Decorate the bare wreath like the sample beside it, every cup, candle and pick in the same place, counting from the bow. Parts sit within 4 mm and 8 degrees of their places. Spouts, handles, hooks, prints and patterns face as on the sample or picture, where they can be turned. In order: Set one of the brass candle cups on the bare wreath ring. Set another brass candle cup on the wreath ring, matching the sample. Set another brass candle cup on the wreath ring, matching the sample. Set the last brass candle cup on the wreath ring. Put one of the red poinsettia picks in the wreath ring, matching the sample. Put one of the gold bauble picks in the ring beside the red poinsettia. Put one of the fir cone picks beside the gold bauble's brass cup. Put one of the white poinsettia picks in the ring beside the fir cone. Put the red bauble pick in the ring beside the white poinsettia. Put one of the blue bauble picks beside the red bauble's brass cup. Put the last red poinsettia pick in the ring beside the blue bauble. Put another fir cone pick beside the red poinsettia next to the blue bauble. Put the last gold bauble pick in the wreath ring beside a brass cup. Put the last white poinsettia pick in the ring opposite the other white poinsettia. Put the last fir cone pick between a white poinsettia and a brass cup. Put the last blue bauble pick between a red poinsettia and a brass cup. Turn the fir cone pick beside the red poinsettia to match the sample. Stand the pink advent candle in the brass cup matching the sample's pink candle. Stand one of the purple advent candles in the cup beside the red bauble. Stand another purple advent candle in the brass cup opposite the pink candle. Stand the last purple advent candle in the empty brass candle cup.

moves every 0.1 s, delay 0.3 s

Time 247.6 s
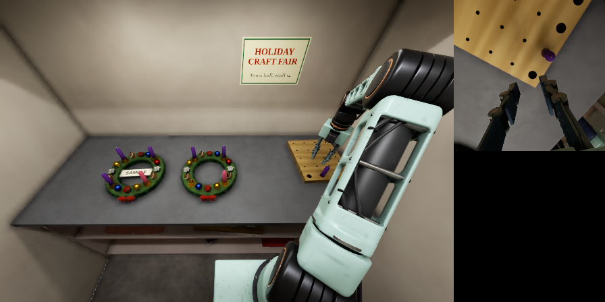C546 R615644378500600500575500434038e576532313

hold
hold
hold
R499511499
R499522499
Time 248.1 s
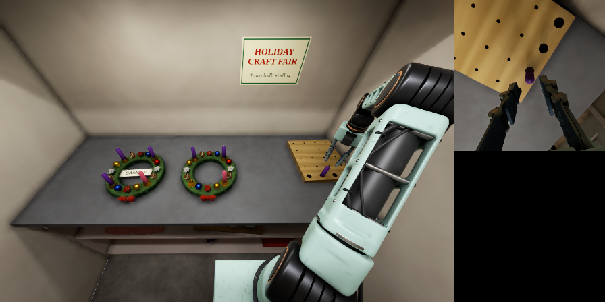C546 R625644376500600500575500434038e580534313

R499529499
R500528500
R500524500
R500517500
R500509500
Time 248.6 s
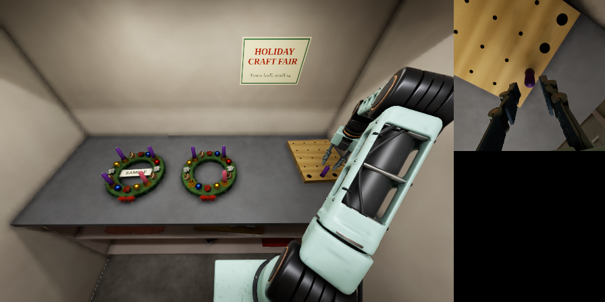C546 R624654376500600500575500434038e582538316

hold
hold
R500500500500500500473
hold
hold
